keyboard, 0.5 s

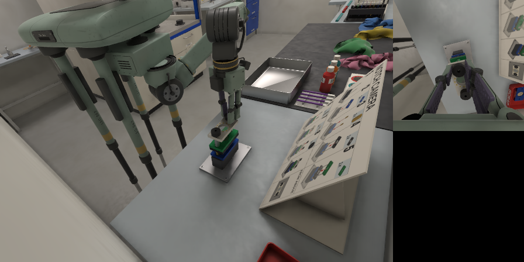R 42 361 494, 0 100 0, 63 0 -78, 26. Base. Camera 532, -10 64 76, 99 16 0

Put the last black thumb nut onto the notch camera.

> d1 f1 e61 x4
